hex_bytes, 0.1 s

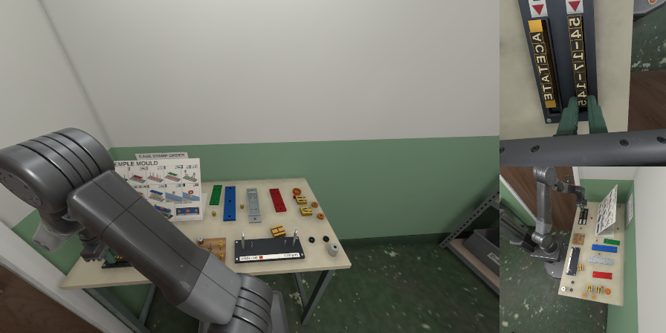R -503 645 355, 0 100 0, 8 0 -100, 12. Base. Camera 678, 0 56 83, 100 0 0

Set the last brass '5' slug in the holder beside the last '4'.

800800800800800800BDD800800800
